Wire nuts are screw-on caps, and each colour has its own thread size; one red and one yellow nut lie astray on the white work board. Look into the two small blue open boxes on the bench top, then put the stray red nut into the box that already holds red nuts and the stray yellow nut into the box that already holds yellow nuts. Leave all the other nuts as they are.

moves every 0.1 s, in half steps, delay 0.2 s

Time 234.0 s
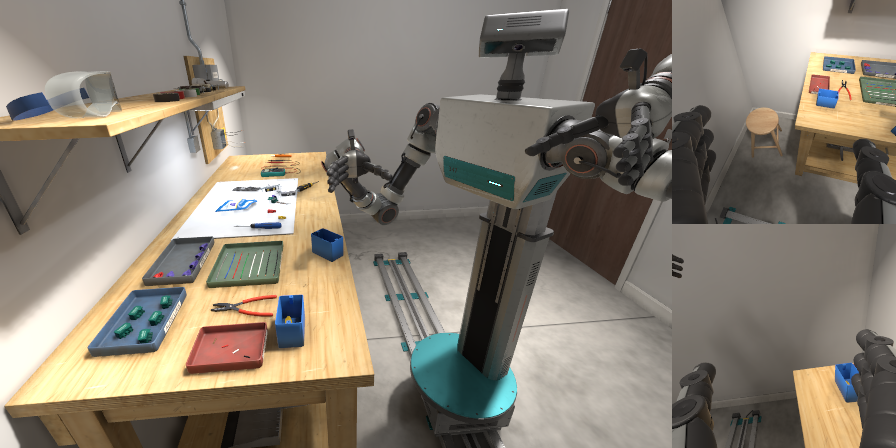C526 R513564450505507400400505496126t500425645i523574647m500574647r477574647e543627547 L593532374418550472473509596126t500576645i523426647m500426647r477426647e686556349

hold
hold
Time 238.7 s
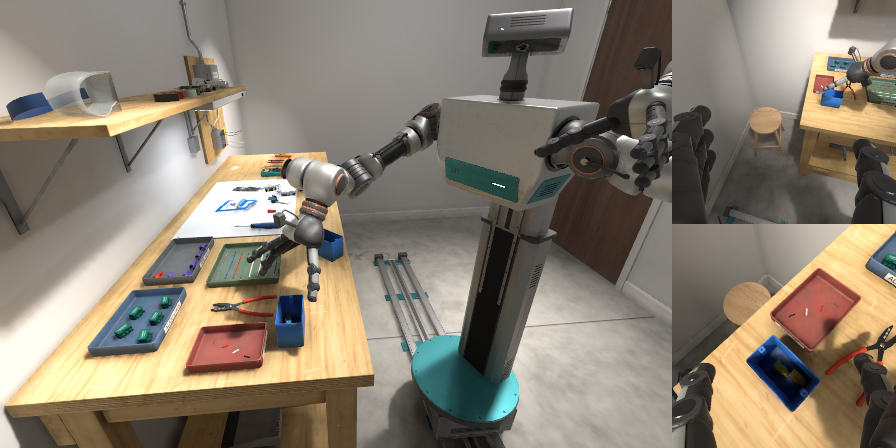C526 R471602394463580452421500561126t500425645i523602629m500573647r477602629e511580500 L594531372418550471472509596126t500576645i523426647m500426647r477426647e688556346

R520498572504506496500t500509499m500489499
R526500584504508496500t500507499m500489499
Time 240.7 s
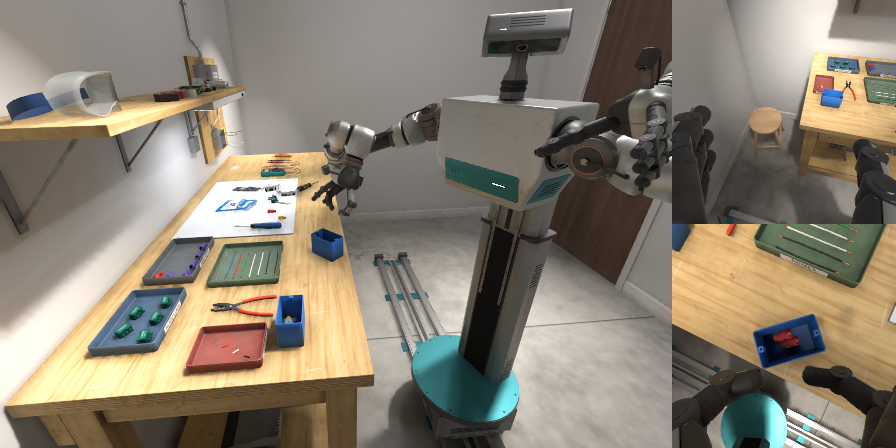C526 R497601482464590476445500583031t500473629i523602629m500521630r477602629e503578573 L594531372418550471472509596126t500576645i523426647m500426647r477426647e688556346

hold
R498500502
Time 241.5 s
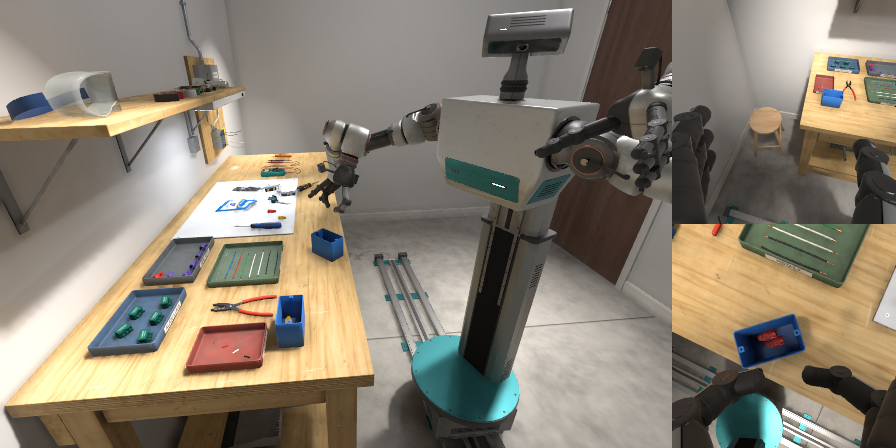C526 R492601489464590476444500583030t500475629i523603629m500523631r477603629e505575581 L594532372418550471472509596126t500576645i523426647m500426647r477426647e688556346

R432508578495500507500
R432510578495500509500
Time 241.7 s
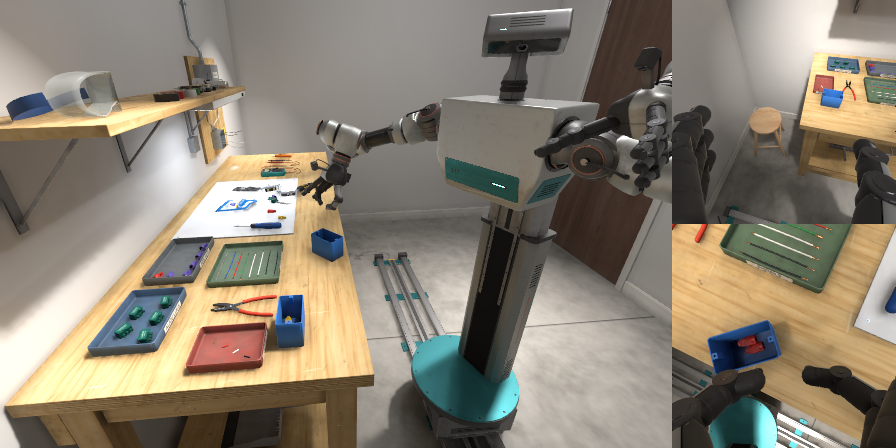C526 R483602498461589474444500583030t500475629i523603629m500523631r477603629e512571596 L594531372418550471472509596126t500576645i523426647m500426647r477426647e688556346

R432512578497500506500
R432512578496500504500
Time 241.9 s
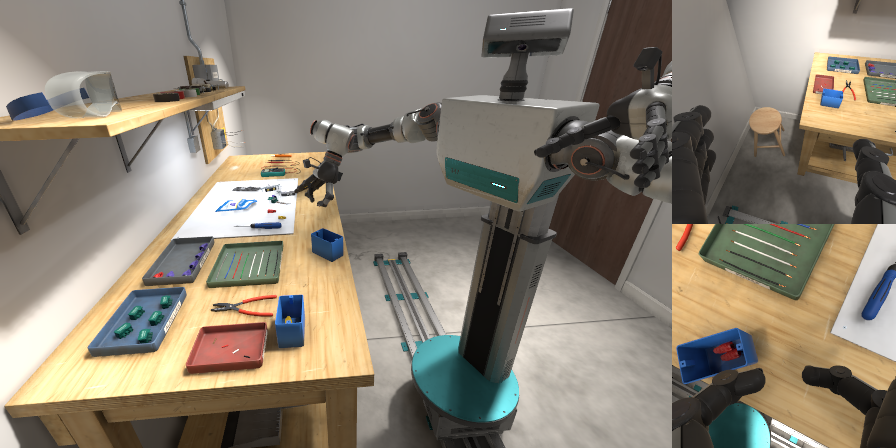C526 R476603507459587473444500583030t500475629i523603629m500523631r477603629e518566605 L594531372418550471472509596126t500576645i523426647m500426647r477426647e688556346

R432514578504500496500
R432516578511500487500
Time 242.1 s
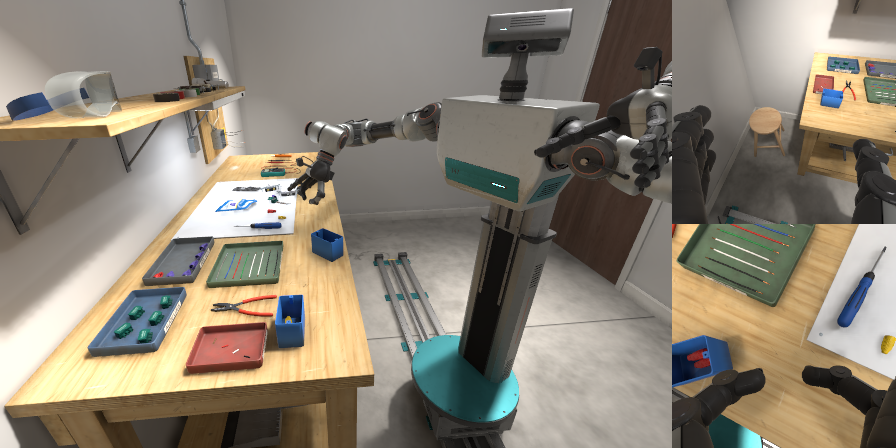C526 R468604516458586471444500583030t500475629i523603629m500523631r477603629e523562611 L594531372418550471472509596126t500576645i523426647m500426647r477426647e688556346

R430518574514500480500
R430518574518502478500
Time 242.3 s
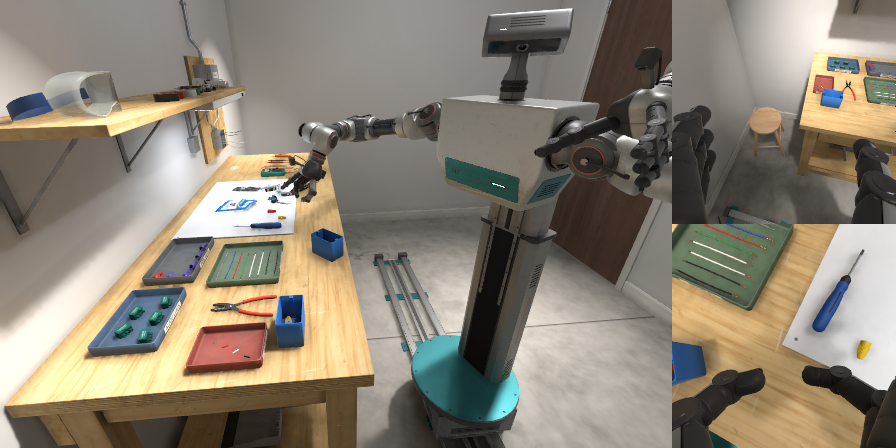C526 R462605523459587472444500583030t500475629i523603629m500523631r477603629e524560613 L594531372418550471472509596126t500576645i523426647m500426647r477426647e688556346

R430520572519502476500
R430522572521500473500
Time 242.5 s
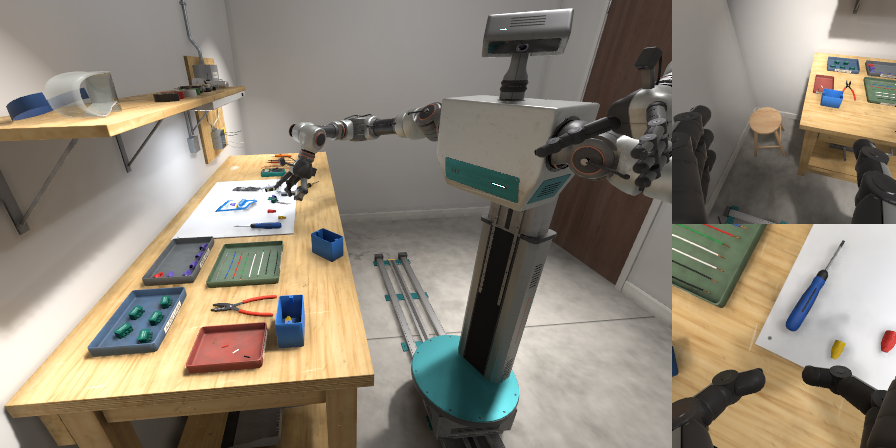C526 R453608533468592478444500583030t500475629i523603629m500523631r477603629e522562610 L594531372418550471472509596126t500576645i523426647m500426647r477426647e688556346

R432526572521500473500
R434530570519502476500
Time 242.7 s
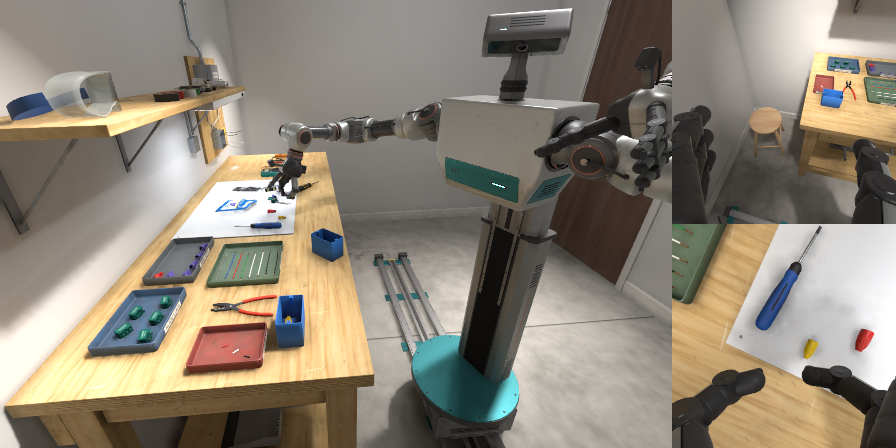C526 R447610540474595483444500583030t500475629i523603629m500523631r477603629e520563608 L594531372418550471472509596126t500576645i523426647m500426647r477426647e688556346

R441532563518502480500
R450530554514500484500
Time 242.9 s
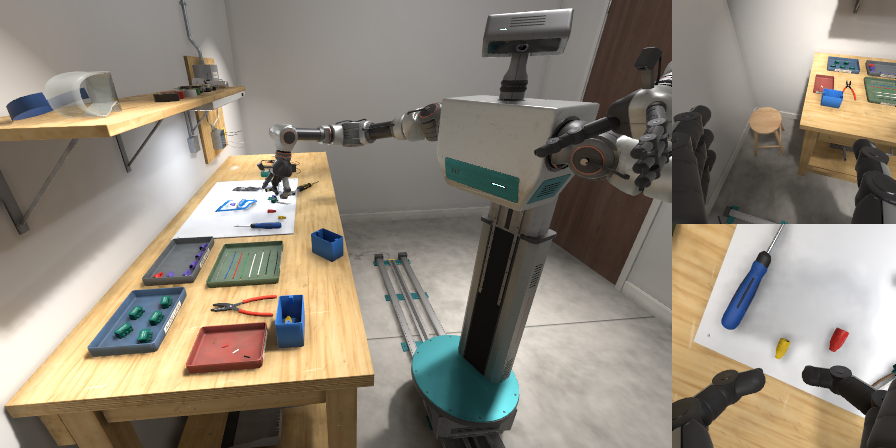C526 R439612548485598490444500583030t500475629i523603629m500523631r477603629e515565602 L594531372418550471472509596126t500576645i523426647m500426647r477426647e688556346

R462526541511500491500
R475520525509500495500
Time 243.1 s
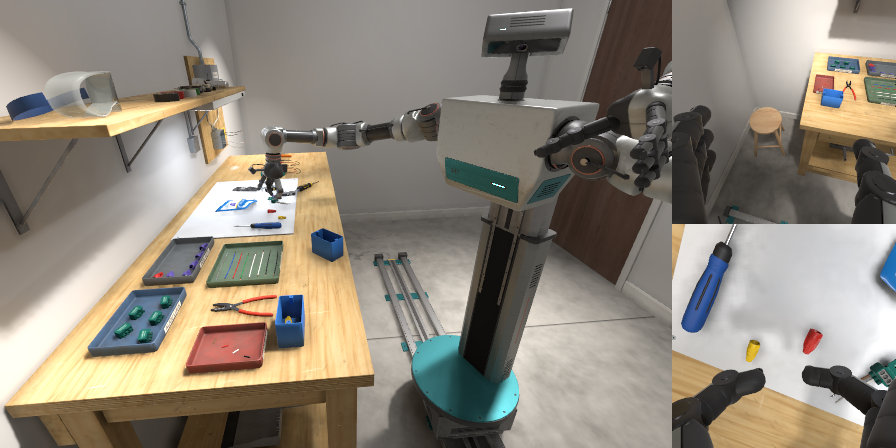C526 R431617557495600497444500583030t500475629i523603629m500523631r477603629e508565593 L594531372418550471472509596126t500576645i523426647m500426647r477426647e688556346

R487512512
R496504502
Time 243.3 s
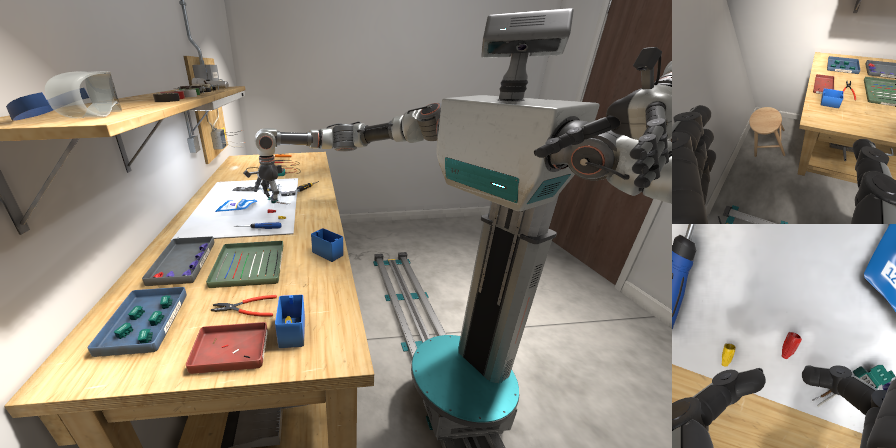C526 R428619561498600499444500583030t500475629i523603629m500523631r477603629e507565591 L594531372418550471472509596126t500576645i523426647m500426647r477426647e688556346

hold
hold
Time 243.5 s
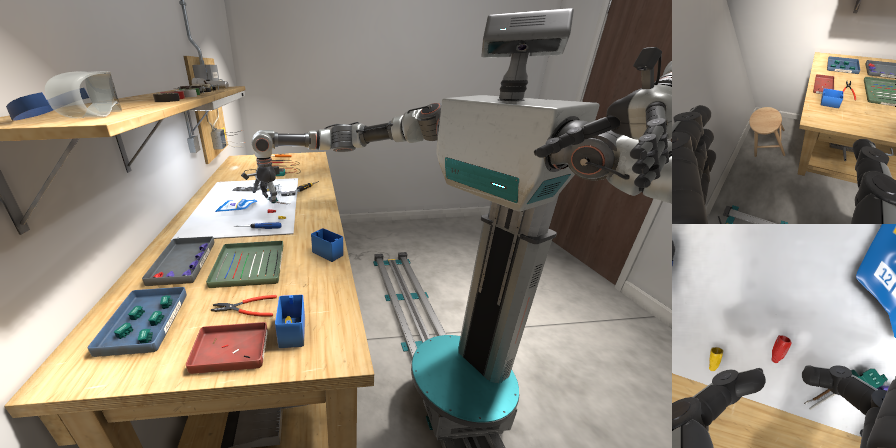C526 R427621562499600501444499583030t500475629i523603629m500523631r477603629e506565589 L594531372418550471472509596126t500576645i523426647m500426647r477426647e688556346

R504528500500494500500
R506554499500490500500
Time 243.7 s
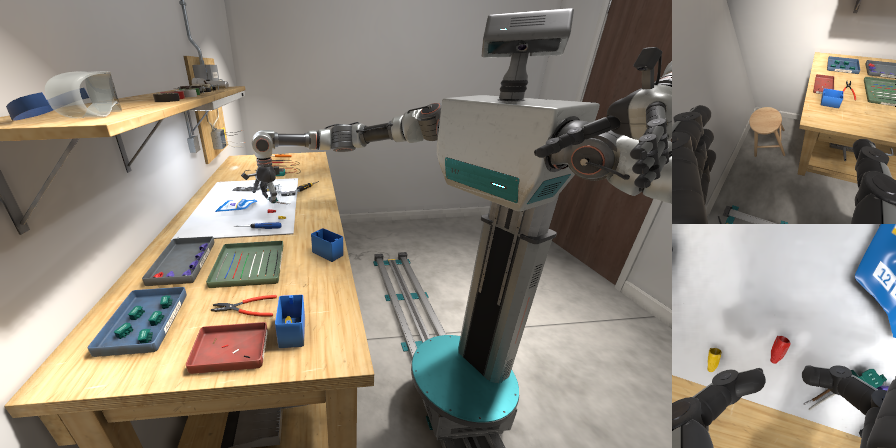C526 R427621562499600502444498583030t500475629i523603629m500523631r477603629e506565589 L594531372418550471472509596126t500576645i523426647m500426647r477426647e688556346

R504560498500490500500
R504552498500490500500
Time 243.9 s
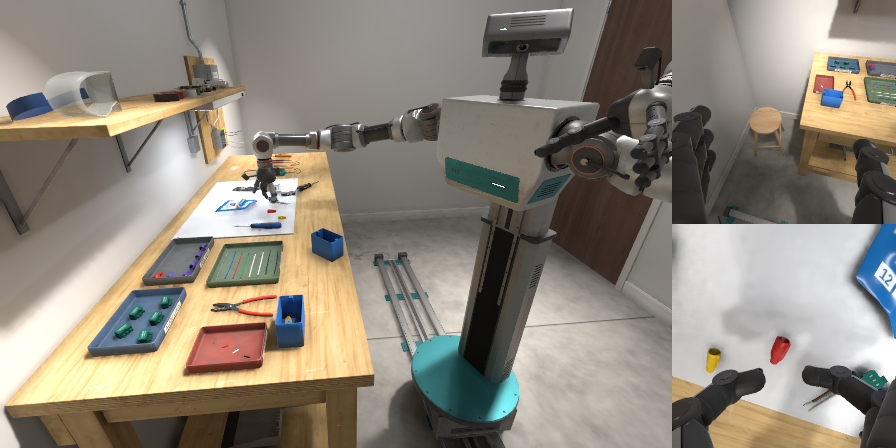C526 R427623562499600502442498582030t500475629i523603629m500523631r477603629e506566589 L594531372418550471472509596126t500576645i523426647m500426647r477426647e688556346

R502538500
R500522500
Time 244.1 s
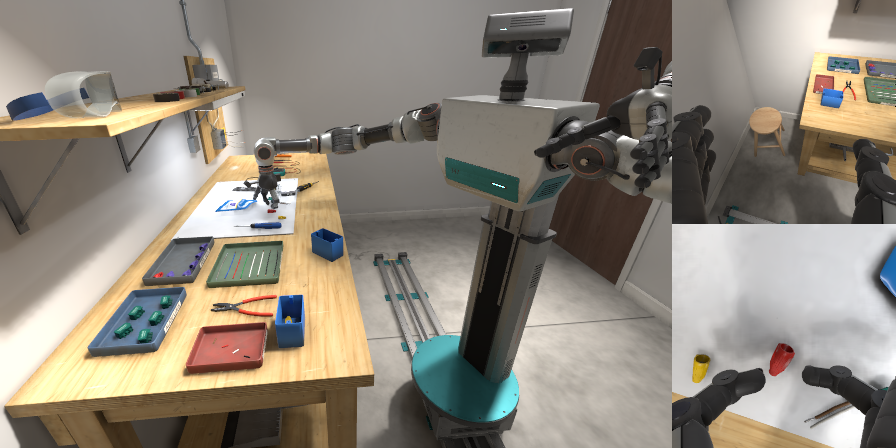C526 R428631562499600502438498579030t500475629i523603629m500523631r477603629e507570588 L594531372418550471472509596126t500576645i523426647m500426647r477426647e688556346

R502510500
hold
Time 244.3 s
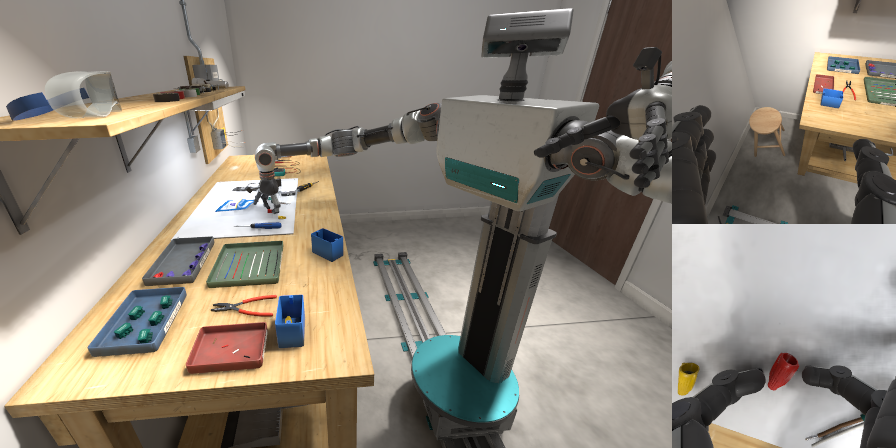C526 R428635562499600501437498578030t500475629i523603629m500523631r477603629e507571588 L594531372418550471472509596126t500576645i523426647m500426647r477426647e688556346

hold
Rt500499501
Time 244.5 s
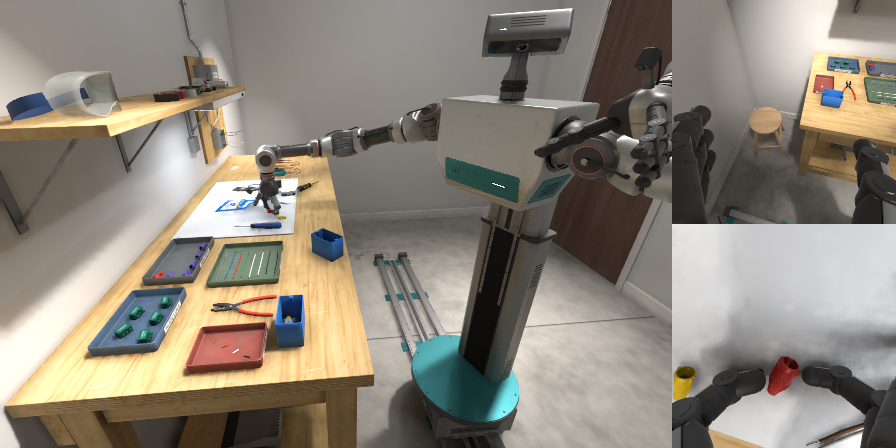C526 R428635562499600501437498578029t500476628i523603629m500523630r477603629e507571588 L594531372418550471472509596126t500576645i523426647m500426647r477426647e688556346

Rt500502501m500498500
Rt500504501m500495500
hold
Rm500495500
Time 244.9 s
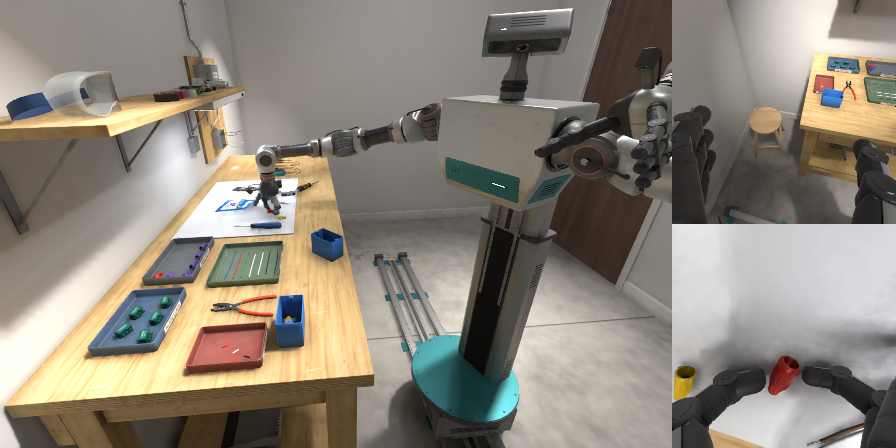C526 R428635562499600501437498578029t500476628i523603629m500522630r477603629e507571588 L594531372418550471472509596126t500576645i523426647m500426647r477426647e688556346

R498502502t500503500m500495500
Rm500495500
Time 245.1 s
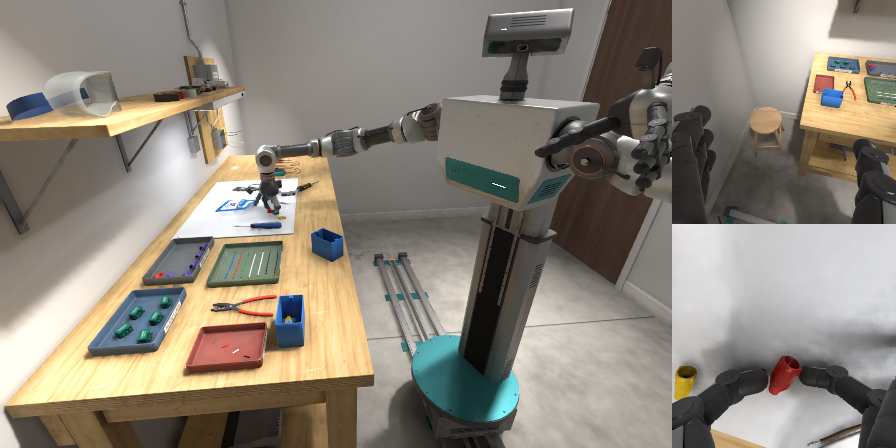C526 R428635562499600501437498578022t500479628i523603629m500519630r477603629e507571588 L594531372418550471472509596126t500576645i523426647m500426647r477426647e688556346

Rt500503500m500495500
Rt500503500m500495500
